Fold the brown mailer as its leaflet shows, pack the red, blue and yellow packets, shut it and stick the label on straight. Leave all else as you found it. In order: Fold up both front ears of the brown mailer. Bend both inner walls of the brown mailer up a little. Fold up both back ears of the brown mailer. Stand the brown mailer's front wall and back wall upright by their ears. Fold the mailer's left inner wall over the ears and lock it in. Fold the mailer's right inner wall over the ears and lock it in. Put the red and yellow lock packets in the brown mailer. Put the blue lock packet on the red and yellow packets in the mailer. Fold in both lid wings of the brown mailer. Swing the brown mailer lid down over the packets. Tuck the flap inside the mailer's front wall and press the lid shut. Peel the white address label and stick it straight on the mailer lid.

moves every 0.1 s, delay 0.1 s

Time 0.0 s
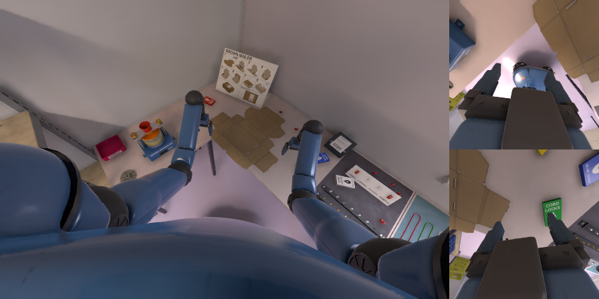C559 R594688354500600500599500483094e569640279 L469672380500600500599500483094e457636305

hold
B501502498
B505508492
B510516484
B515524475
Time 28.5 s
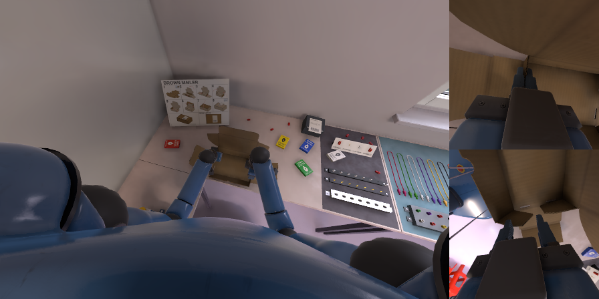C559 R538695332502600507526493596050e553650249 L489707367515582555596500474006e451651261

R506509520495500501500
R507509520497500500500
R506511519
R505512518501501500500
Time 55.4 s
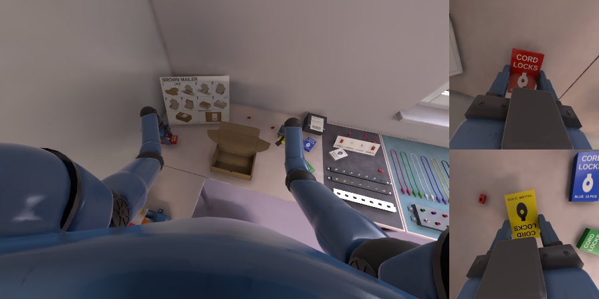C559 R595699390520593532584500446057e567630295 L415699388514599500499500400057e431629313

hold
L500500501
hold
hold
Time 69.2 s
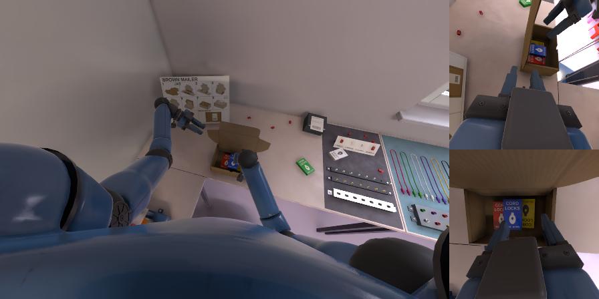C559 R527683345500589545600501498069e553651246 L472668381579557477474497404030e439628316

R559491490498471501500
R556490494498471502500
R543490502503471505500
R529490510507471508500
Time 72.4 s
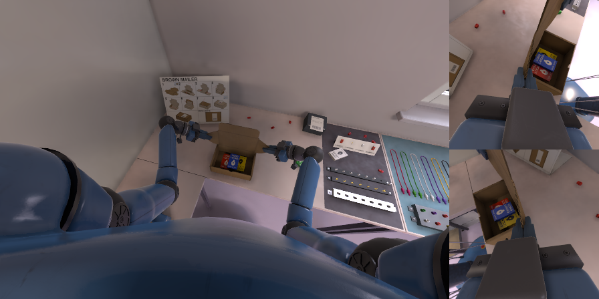C559 R552673354436557552562498579006e560650250 L482673373581557513515501401006e445646286

R489501493500535501500 L508500488500466499500
R489501495500532501500 L508501490500468500500
R489501497500529501500 L508501492500471500500
R490501498500526500500 L509501494500473499500
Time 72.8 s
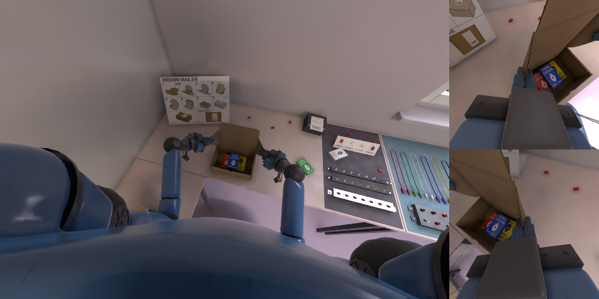C559 R547673351471557577593499536006e554650228 L484673368563557553563501423006e449651258

R490501499500524500500 L509501495500475499500
R491501500500522501500 L508500496500478500500
R492500501501518501500 L506500497500483500500
R496500501500508500500 L503500499500493500500
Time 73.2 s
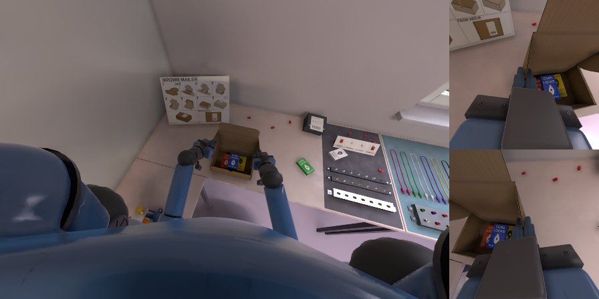C559 R543673350500556583600500500006e558650224 L487673365539556573588501452006e447650245

R502501501500492500500 L499500502500508500500
R507501501500481500500 L495500504500519500500
R510501501499477499500 L493500505500524500500
R510501502499476499500 L494500506500524500500
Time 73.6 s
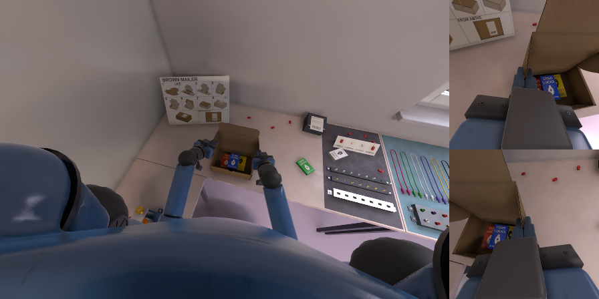C559 R544673350495556583600500506006e558650223 L487673365545556569584501445006e448650247

R509501503500476500540 L494500507500524501540
R506500503501483500500 L496500505500517501500
L499500502500507500500
R500500500500499500500
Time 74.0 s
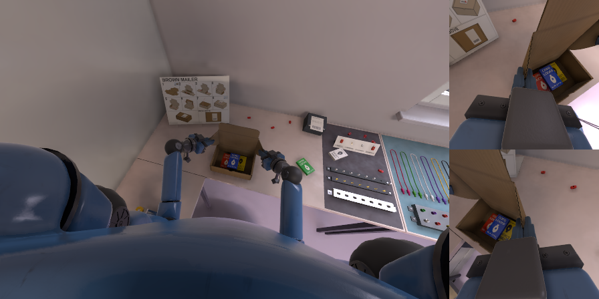C559 R547673351469556577592499538006e554650227 L484673368565557551562501421006e449651258

hold
hold
hold
hold
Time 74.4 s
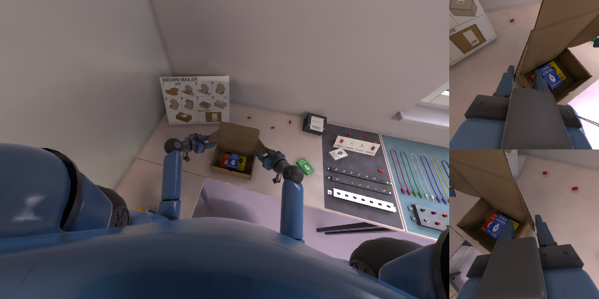C559 R547672351468556577592499539046e554650228 L484673368565556550561501420046e449651259

hold
R507501493500495499500 L490499497500505500500
R516501483500489499500 L477499492500511500500
R522499484500486500500 L473499497500514500500
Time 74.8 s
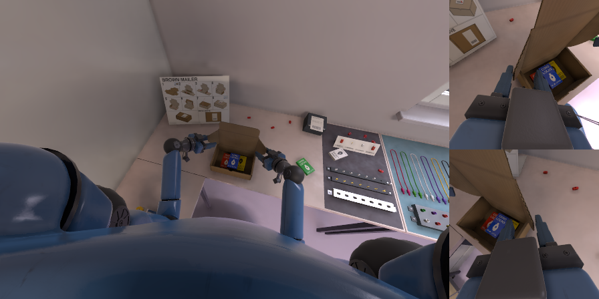C559 R548673350466556575591499542046e553650227 L483673367567557549558501419046e449651259

R523498493500484500500 L476500506500516500500
R523498507500483500500 L483499517500516501500
R522498518499484500500 L489498526500516501500
R520497523499485499500 L494497530500516501500
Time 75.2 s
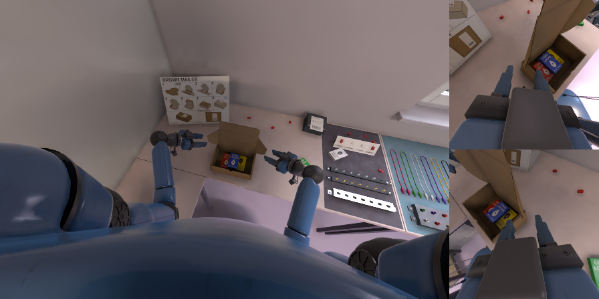C559 R558672347450556566579498562046e555651237 L473672370576556532538501408046e446649273

R517496524500484499500 L497496529500516501500
R502495521500484500500 L509494519500515500500
R484493518500485500500 L523493507500515500500
R477493508500486499500 L524494496500514501500
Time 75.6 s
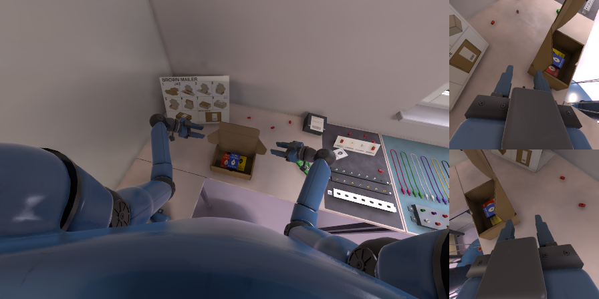C559 R564671356436556552562498579046e565649255 L472671380581557513515501401046e441642294

R480494497500487499500 L516494488500513501500
R481497493500487500500 L513496484500513500500
R480499493500486500500 L514498484500514500500
R479499496500486500500 L516500486500514500500
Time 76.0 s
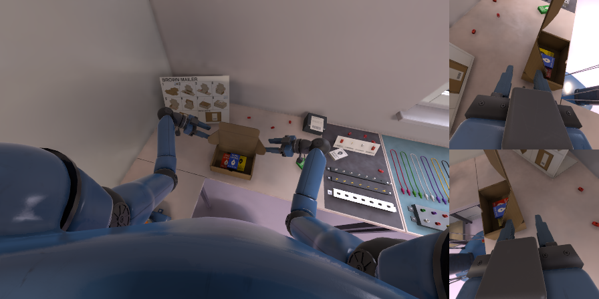C559 R555669357427557537544498590046e566647263 L481668377582557496494502400046e443640300

R479499499500487500500 L518500488500513500500
R480500502499491500500 L519500492500509500500
R480500504500496500500 L520500495500504500500
R483500508500499500500 L519501499
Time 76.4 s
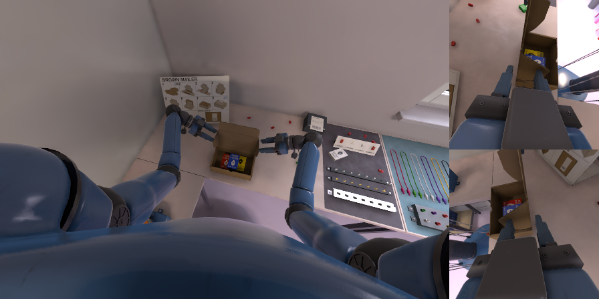C559 R546669357421557523526498596046e566645268 L488668372580557481476502403046e446638303

R486499512500500500460 L518500504500500500460
R492499511500501500460 L513499505500500500460
R497500505500501500460 L506500503500500500460
L501500501
